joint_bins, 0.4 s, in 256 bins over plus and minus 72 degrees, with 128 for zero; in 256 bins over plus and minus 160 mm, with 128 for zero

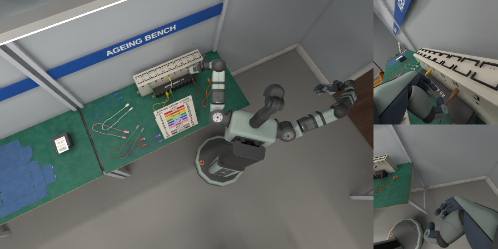R joints 140 49 -14 64 -36 -80 7, 446 -432 1146, -53 60 -60, 82 18 -54, 10, tips 14 23 91, 14 55 91, 6 37 62, -8 34 56. L joints 120 12 -1 92 47 -11 95, 508 457 993, 34 17 -93, 44 -90 -1, 10, tips 15 -23 90, 14 -55 91, 5 -37 62, -9 -34 56. Torso joints 828. Base. Camera -414 322 2523, 30 4 -95, 22 -97 2

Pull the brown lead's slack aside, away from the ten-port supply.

128 128 128 128 128 128 128 32 128 128 128 128 128 128 128 128 128 128 128 128 149 134 119 161 103 170 92 32 128 128 128 128 128 128 128 128 128 128 128 128 128 128 128 128
